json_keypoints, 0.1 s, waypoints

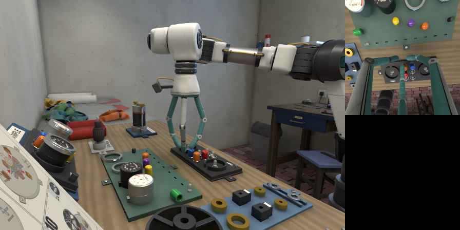R 541 -143 920, -1 0 -100, -45 -89 0, 25, tips 0 -19 199, 16 9 200, -17 9 199. Camera 746 386 1126, -30 -93 -20, -95 30 1
{"arm": {"points": [541.6, -143.3, 1040.2, 551.0, -123.0, 920.2, 530.8, -163.4, 920.3], "thumb": [0.0, -19.1, 199.2], "index": [16.5, 9.4, 199.8], "middle": [-16.5, 9.1, 199.2]}}

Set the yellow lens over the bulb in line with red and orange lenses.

{"arm": {"points": [638.2, -120.5, 1034.2, 644.8, -99.3, 914.3, 630.7, -141.2, 914.2], "thumb": [0.0, -18.5, 199.2], "index": [16.5, 9.1, 199.7], "middle": [-16.6, 10.0, 199.2]}}
